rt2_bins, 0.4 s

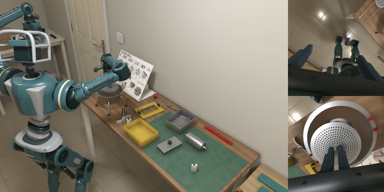R 422 -254 186, 0 0 -100, 71 71 0, 11. L 341 240 484, 0 0 -100, 0 -100 0, 110. Base. Camera -796 -984 1020, 78 30 -55, 36 -93 0

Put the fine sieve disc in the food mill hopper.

0 134 133 83 128 128 128 254 128 128 128 128 128 128 0 128 128 128
